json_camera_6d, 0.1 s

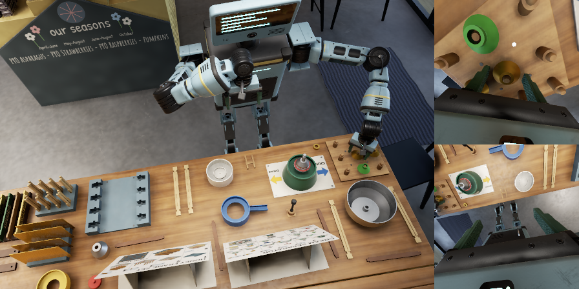R 102 -160 1276, 9 56 83, -98 17 -1, 110. L 700 46 1639, 8 56 83, -81 -45 38, 70. Base. Camera 1469, -8 -56 -83
{"right": {"position": [0.102, -0.160, 1.276], "rotation": [0.151, 0.813, -0.563, -0.985, 0.173, -0.014], "gripper": 0.110}, "left": {"position": [0.700, 0.046, 1.639], "rotation": [-0.580, 0.700, -0.417, -0.811, -0.446, 0.379], "gripper": 0.070}, "base": [0.000, 0.000, 0.000]}

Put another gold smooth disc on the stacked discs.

{"right": {"position": [0.101, -0.160, 1.276], "rotation": [0.151, 0.813, -0.563, -0.985, 0.174, -0.014], "gripper": 0.110}, "left": {"position": [0.700, 0.047, 1.642], "rotation": [-0.580, 0.699, -0.418, -0.811, -0.446, 0.380], "gripper": 0.070}, "base": [0.000, 0.000, 0.000]}
